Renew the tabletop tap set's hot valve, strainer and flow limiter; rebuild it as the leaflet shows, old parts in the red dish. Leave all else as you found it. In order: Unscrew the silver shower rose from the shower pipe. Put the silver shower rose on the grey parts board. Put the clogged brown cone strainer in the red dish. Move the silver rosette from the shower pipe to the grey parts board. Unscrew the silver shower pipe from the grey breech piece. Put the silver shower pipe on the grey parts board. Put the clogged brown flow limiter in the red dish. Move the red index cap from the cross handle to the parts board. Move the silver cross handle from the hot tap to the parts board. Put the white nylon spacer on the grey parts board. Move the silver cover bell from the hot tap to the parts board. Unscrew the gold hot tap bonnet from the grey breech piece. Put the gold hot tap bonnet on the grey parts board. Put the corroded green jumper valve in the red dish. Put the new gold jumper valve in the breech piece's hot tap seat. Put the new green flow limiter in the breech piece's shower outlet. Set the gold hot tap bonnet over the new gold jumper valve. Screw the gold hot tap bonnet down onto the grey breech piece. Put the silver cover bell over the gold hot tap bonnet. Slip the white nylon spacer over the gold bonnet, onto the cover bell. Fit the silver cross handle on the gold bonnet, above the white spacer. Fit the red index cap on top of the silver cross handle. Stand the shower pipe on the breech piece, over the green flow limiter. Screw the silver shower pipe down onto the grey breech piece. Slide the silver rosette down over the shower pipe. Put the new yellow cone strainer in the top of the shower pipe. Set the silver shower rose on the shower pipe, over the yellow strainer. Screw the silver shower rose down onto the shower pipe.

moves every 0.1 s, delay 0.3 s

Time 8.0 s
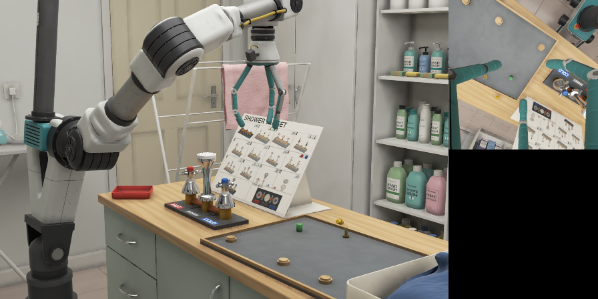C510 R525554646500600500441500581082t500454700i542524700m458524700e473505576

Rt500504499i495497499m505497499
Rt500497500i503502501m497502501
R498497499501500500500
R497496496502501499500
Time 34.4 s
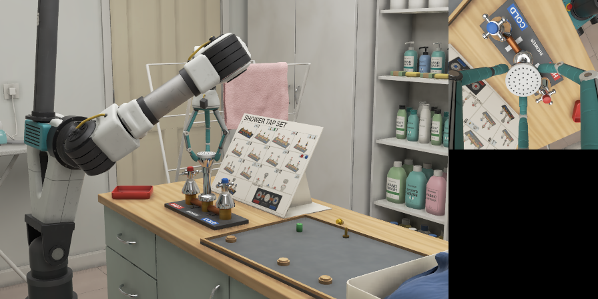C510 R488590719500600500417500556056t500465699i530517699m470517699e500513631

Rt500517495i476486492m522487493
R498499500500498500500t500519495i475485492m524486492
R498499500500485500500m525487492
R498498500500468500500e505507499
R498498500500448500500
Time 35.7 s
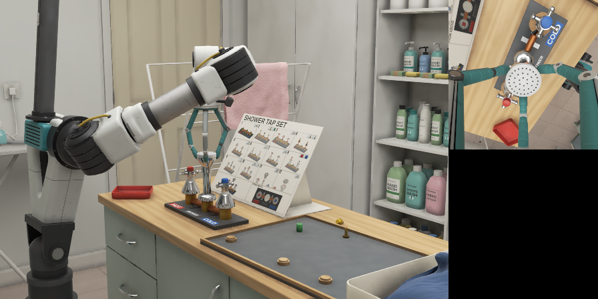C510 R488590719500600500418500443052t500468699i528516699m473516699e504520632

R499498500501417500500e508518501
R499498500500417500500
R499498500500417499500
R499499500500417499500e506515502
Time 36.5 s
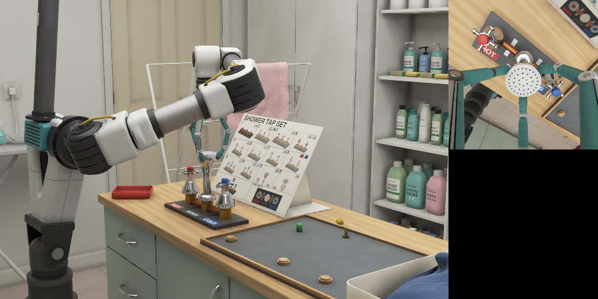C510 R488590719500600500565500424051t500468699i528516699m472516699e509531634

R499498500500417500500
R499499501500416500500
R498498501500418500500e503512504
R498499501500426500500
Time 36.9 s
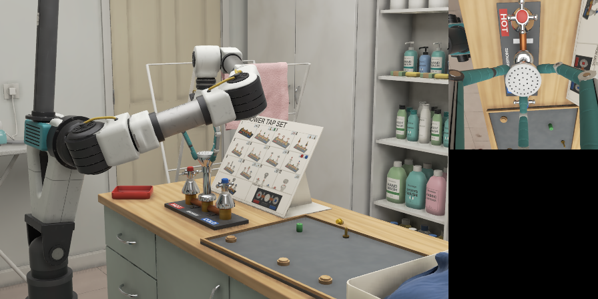C510 R488590719500600500600500502051t500468699i528516699m473516699e511536636

R498498501500438500500t500513497i481490495m518490495
R498499500500458500500t500505499i494496499m506497499
R498499500500476500500t500499500i501500500m500501500
Rt500499500i501500500m499501500
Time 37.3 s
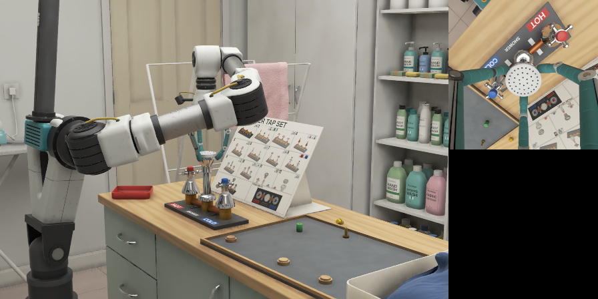C510 R488590719500600500555500583051t500468699i529516699m473516699e512540637

Rt500498500i502500500m499501500
Rt500498500i502500500m499501500
Rt500496500i504502500m496503500
Rm495503500
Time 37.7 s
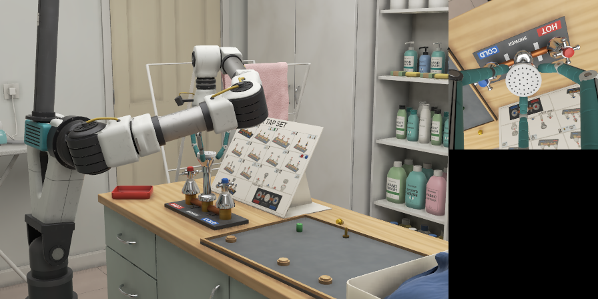C510 R488590719500600500530500595056t500466699i530517699m471517699e512541637

Rt500497501i502502500m496501500
R499499501500504500500
R499498501500522500500
R498498501500544500500e498493496
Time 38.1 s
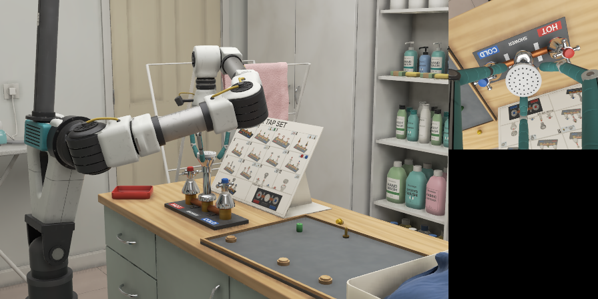C510 R488590719500600500529500596065t500462699i534519699m467520699e512542638

R498498500500563500500
R498499500499574500500
R498499500500579500500e497488493
R499500500500581500500
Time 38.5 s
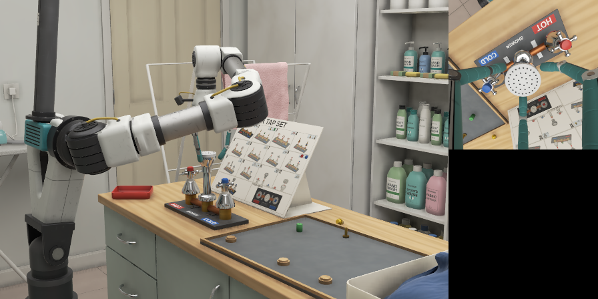C510 R488590719500600500553500585066t500461700i534519699m466519699e512541637

R499499500500581500500
R498499500500582500500e496487493
R499499500500582500500
R499499500500582500500
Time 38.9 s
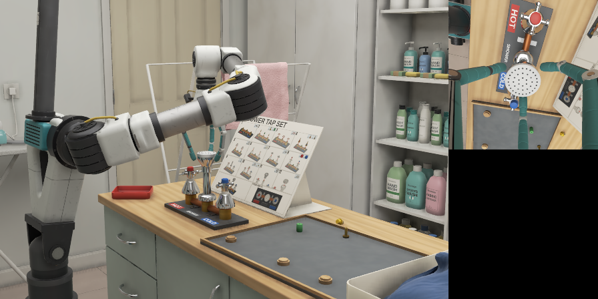C510 R488590719500600500596500528066t500461700i534519699m466519699e511537636

R498498500500582500500
R498498500500582500500e495486493
R498499500500582500500
R498499500500582500500
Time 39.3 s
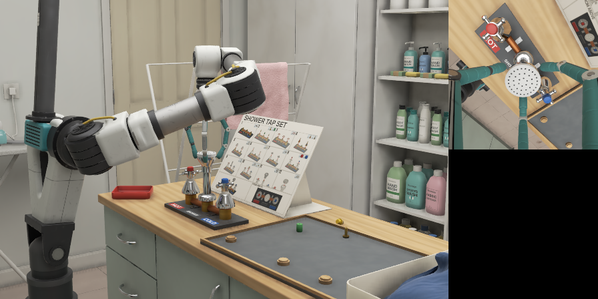C510 R488590719499600500576500435066t500461700i534519699m466519699e510533635

R498499500500582500500e493484495
R499499500500582500500
R499499501500582500500
R498499500500582500500e491482496
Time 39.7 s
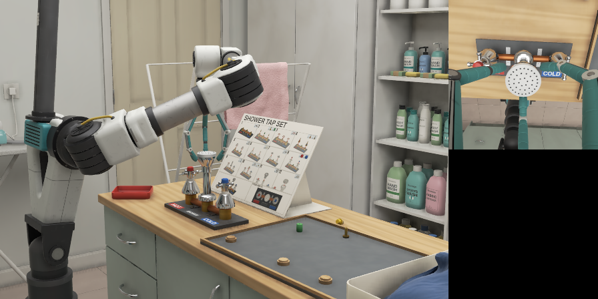C510 R488590719499600501498501400066t500461700i534519699m466519699e508528633

R498499500499582500500
R498499500499582500500
R498498500500582500500
R499498501500579500500t500503500i498499500m502499500e489481497
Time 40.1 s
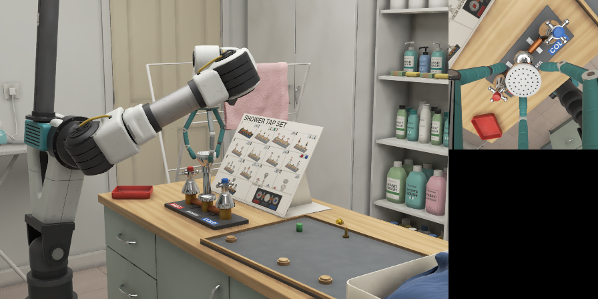C510 R488590719500600501422500438066t500461700i534519699m466519699e506523632

R499499500500564500500t500505500i496498500m504498500
R498499500500545500500t500505500i496498500m504498500
R498499501500526500500t500505500i496498500m504498500
Rt500505500i496498500m504498500
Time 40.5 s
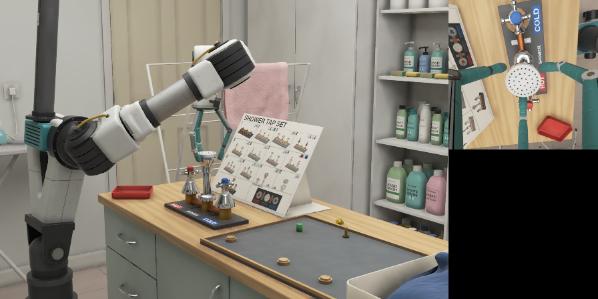C510 R488590719500600500400500509065t500461700i534519699m466519699e502517631

Rt500505500i496498500m504498500
Rt500500499i500501500m500499500
R498499500t500508498i491495498m508495498
Rt500516496i481490495m518489495
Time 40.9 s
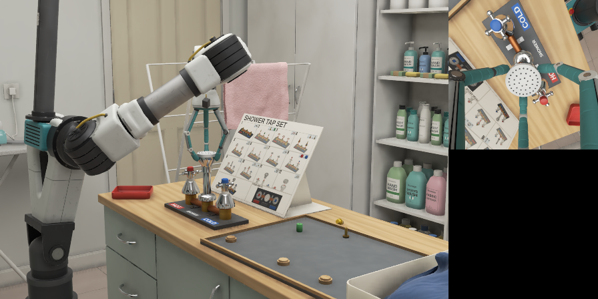C510 R488590719500600500412500548054t500467700i529517699m471517700e500513631

R498499500500498500500t500522494i474485492m525485492
R498498500500485500500
R498498500500469500500i476486492
R498498500500449499500t500520495i477485492
R498498500500434499500e510517500
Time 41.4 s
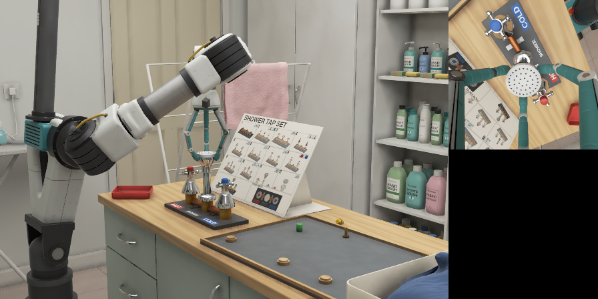C510 R488590719500600500412500547050t500469699i527516699m473516699e500513631

R498498500500425499500
R498498500500421500500
R498498500500419500500e511520501
R498498500500419500500
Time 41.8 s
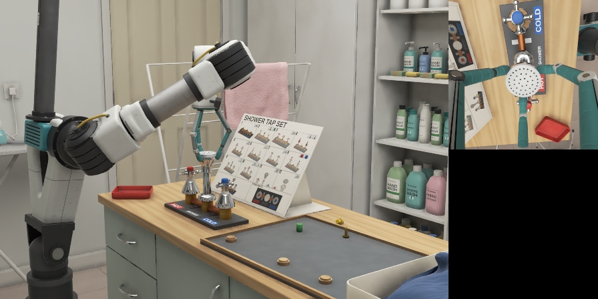C510 R488590719500600500400500496050t500469699i527516699m472516699e502517631

R498498500500419500500
R498498500500419500500e508517502
R498498500500418500500i478484492m525487492
R498498500501418500500
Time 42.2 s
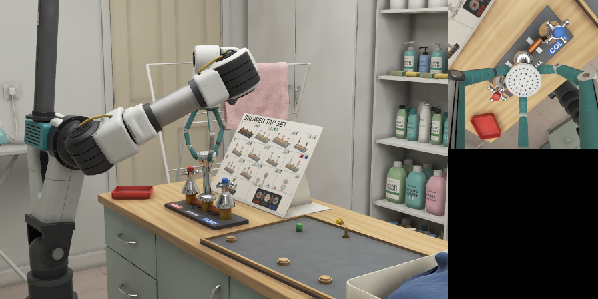C510 R488590719500600500438500422050t500469699i527516699m472516699e506523632

R498498500501418500500
R499498500501419500500e507518502
R499498500500419500500
R499498500500419499500e505514503
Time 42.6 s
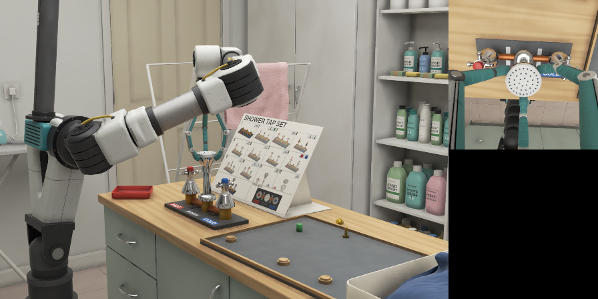C510 R488590719499600500521500402050t500469699i528516699m473516699e508528633

R499498500500419500500
R499498500500419500500
R499498500500418500500e504513503
R499498500500418500500
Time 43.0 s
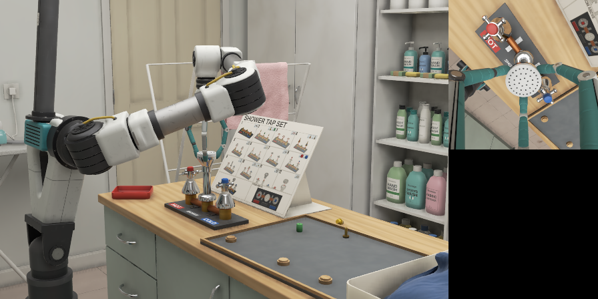C510 R488590719500600500588500453050t500469699i528516699m473516699e510533635

R499498500500418500500
R499498500500420500500e501502498
R498499501500428500500t500519495i475485492m523485492
R498498501500439500500e500498497
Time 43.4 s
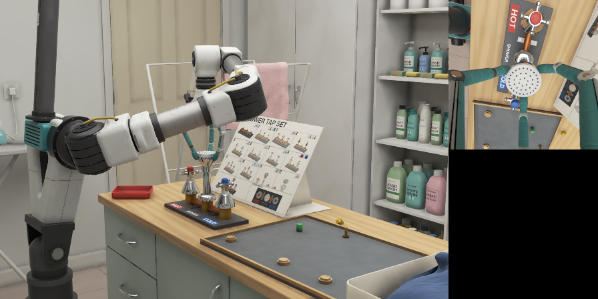C510 R488590719500600500593500537050t500469699i528515699m473517699e511537636

R498499500500459500500
hold
hold
hold
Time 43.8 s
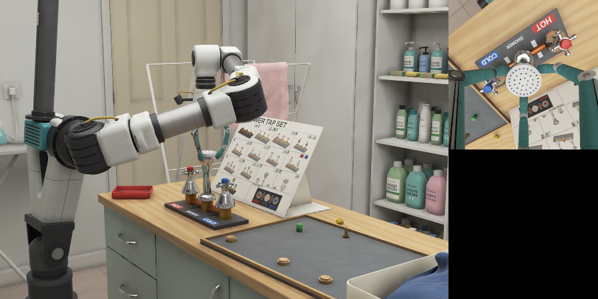C510 R488590719500600500542500591050t500469699i528516699m473516699e511538637

hold
hold
R498496501
R498493501
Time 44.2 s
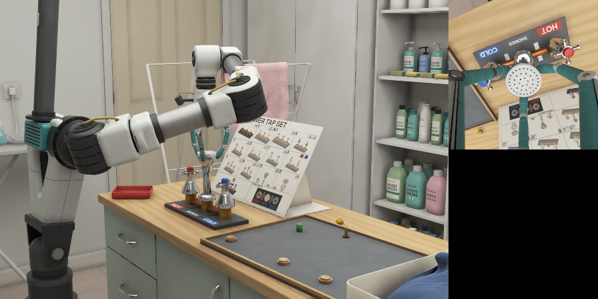C510 R488590719500600500530500595050t500469699i528516699m473516699e511538636

R498486501
R498480500
R498477500
R499478499m523484492
R502484495500502500500
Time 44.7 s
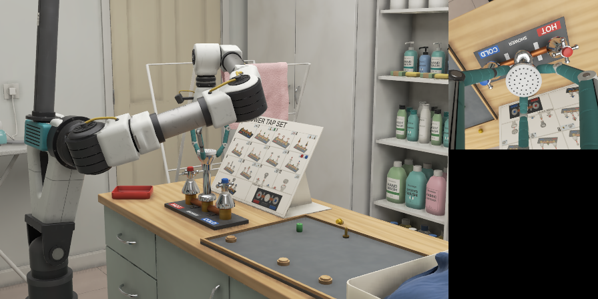C510 R488588719500600500530500595050t500469699i528516699m473516699e511537637

R507490489500505500500
R517495476500510500500
R527498463500515500500e504507458
R537503450500520500500e503509442
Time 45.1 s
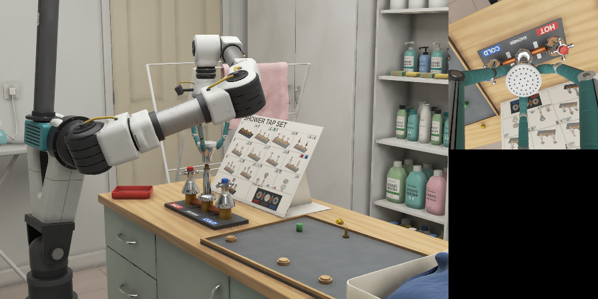C510 R488582718500600500531500595050t500469699i528516699m473516699e510535637

R543508441500524500500
R547513436499526500500
R548516434499527500500
R549517434499527500500
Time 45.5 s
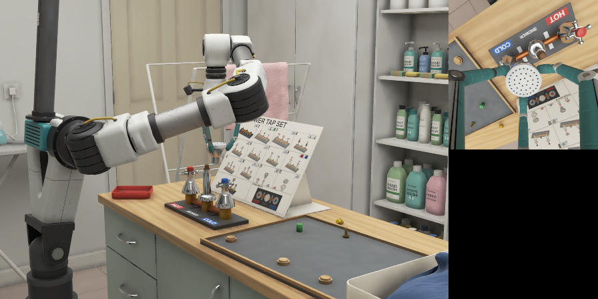C510 R495582709500600500543500590050t500469699i528516699m473516699e511536626

R549518434499528499500e488522436
R549518433499528499500e484520437
R549518433499528499500
R549517434500527500500
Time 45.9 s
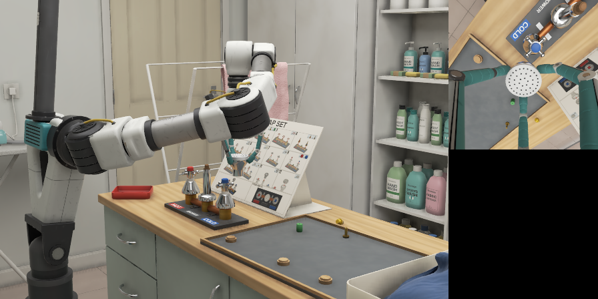C510 R513587686499600500569501572050t500469699i528516699m473516699e510542605

R549517434500527500500
R549517434500527499500
R549517433499528499500
R549517433499528499500
